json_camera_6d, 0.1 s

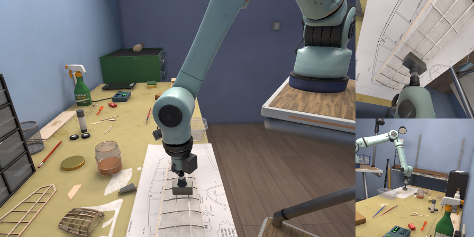R 11 162 538, 9 92 38, 65 -35 68, 0. Camera 398, -3 -92 -39
{"arm": {"position": [0.011, 0.162, 0.538], "rotation": [-0.757, -0.187, 0.626, 0.647, -0.348, 0.678], "gripper": 0.000}}

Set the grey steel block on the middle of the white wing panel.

{"arm": {"position": [0.011, 0.164, 0.539], "rotation": [-0.757, -0.187, 0.626, 0.647, -0.350, 0.678], "gripper": 0.040}}
